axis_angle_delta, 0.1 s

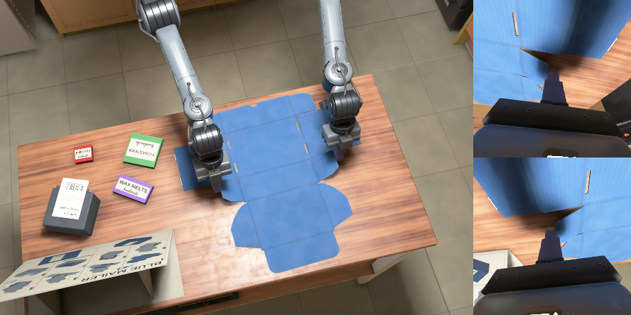R 571 -194 56, 27 -1 -96, -1 100 -1, 0. L 568 174 55, 27 1 -96, -1 100 1, 0. Base. Camera 1029 -225 1343, -38 8 -92, 25 97 -2

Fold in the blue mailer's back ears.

right position: 0.0 -2.0 -2.1; rotation: 1.00 -0.02 -0.03 0.5
left position: -0.1 2.0 -2.0; rotation: -1.00 -0.03 -0.05 0.6
base: 0.0 0.0 0.0
